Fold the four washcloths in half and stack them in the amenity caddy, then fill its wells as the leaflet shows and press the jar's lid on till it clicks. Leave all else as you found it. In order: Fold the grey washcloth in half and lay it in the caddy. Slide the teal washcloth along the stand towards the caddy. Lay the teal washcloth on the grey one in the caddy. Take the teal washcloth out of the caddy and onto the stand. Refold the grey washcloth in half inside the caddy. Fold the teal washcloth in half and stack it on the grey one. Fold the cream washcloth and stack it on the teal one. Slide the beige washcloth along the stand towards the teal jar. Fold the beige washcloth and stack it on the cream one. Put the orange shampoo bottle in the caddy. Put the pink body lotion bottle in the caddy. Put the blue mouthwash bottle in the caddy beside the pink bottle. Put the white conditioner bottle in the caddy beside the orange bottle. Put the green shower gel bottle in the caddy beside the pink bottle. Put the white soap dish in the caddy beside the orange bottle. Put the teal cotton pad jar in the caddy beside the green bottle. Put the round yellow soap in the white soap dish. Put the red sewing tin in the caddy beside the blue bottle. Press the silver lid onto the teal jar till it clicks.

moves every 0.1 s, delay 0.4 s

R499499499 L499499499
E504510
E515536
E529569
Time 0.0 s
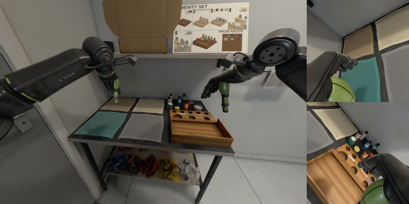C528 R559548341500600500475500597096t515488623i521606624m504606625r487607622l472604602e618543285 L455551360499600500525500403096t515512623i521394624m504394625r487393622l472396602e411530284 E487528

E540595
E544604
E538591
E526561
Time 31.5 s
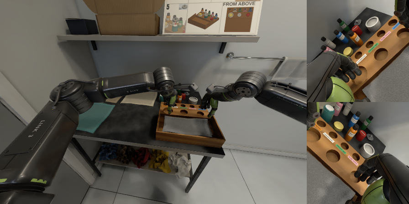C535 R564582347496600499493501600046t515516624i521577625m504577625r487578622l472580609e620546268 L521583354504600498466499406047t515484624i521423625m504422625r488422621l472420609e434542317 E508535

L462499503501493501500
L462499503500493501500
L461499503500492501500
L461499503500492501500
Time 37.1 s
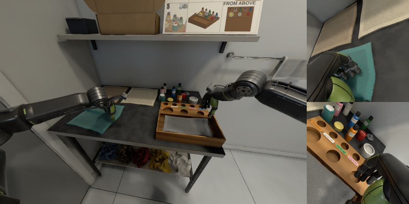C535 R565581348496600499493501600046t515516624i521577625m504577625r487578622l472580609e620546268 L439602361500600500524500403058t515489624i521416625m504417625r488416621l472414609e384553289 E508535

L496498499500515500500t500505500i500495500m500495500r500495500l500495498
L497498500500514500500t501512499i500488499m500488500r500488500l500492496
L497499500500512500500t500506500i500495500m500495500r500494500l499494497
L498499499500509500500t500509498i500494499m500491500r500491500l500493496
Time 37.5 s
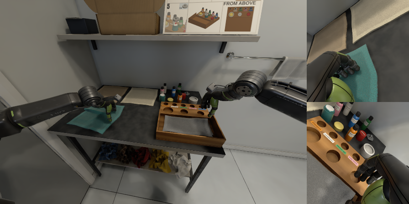C535 R565581348496600499493501600046t515516624i521577625m504577625r487578622l472580609e620546268 L437602362500600500502500400075t515498624i521408626m504408625r487408622l473408608e380554284 E508535

L499499499500506500500t500505499i500496499r500495500
L500499499501503500500l499494497
Ll499494497e500497499
L500498499500500500500
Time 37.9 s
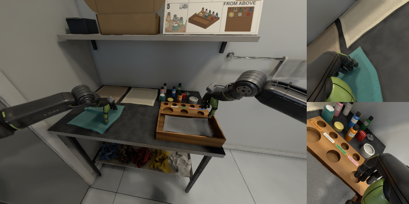C535 R565581348496600499493501600046t515516624i521577625m504577625r487578622l472580609e620546268 L436602362500600500484500401095t515509624i521398625m504398625r487397622l473403606e379554281 E508535

hold
hold
hold
L500499499
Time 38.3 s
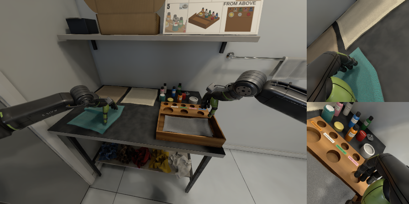C535 R565581348496600499493501600046t515516624i521577625m504577625r487578622l472580609e620546269 L436602362500600500481500402096t515512623i521395624m504394625r487393622l472396602e378553281 E508535

L501499499
L501500498
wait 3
Lt500501500i500498500m500499500
Lt500506497i500492496m500495498r500498499
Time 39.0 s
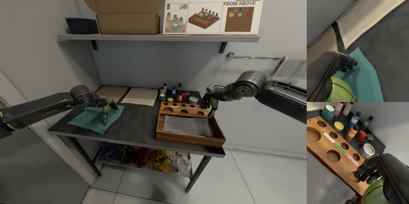C535 R565581348496600499493501600046t515516624i521577625m504577625r487578622l472580609e620546268 L436602361500600500481500402096t515512623i521395624m504394625r487393622l472395602e378553281 E508535

Lt500514492i500488493m500489493r500491495l499496497
Lt502520487i500481487m500480487r500485491l499491494
Lt501517487i500480485m500481486r500484489l498484486
Lt504512490r500485488l498482483
Lt499505495i500494493m500494494l498487487
Lr500494494
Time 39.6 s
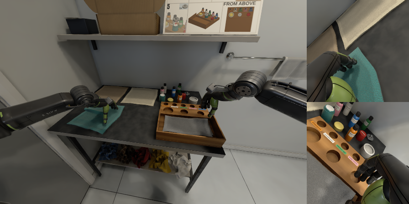C535 R565581348496600499493501600046t515516624i521577625m504577625r487578622l472580609e620546268 L436602361500600500481500402096t515522618i521388622m504387621r487388619l472394601e378553281 E508535

Lm500499499l499497496
L501500499
L501503500
L500507500
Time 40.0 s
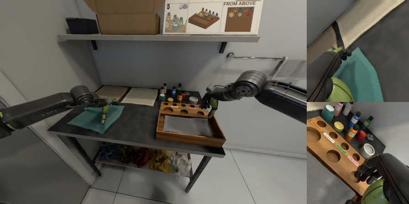C535 R565581348496600499493501600046t515516624i521577625m504577625r487578622l472580609e620546268 L436602361500600500481500402096t517536607i521371608m504370609r487371606l470377586e378553281 E508535

L500511500l499498497
L500513499
L500513499
L500510499501500500500
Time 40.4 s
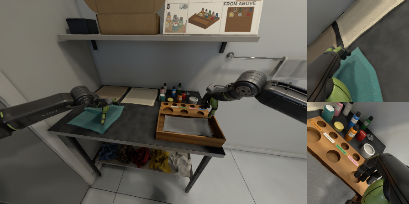C535 R565581348496600499493501600046t515516624i521577625m504577625r487578622l472580609e620546268 L436603362500600500481500402096t515536607i521371607m504370608r487370604l470377586e378554281 E508535

L500507499
L500503500
hold
hold
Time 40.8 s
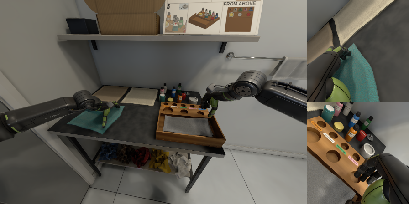C535 R565581348496600499493501600046t515516624i521577625m504577625r487578622l472580609e620546268 L436609362500600500481500402096t515536607i521371607m504370608r487370604l470377586e378555281 E508535

L500501499501500500500
L499502499
hold
hold
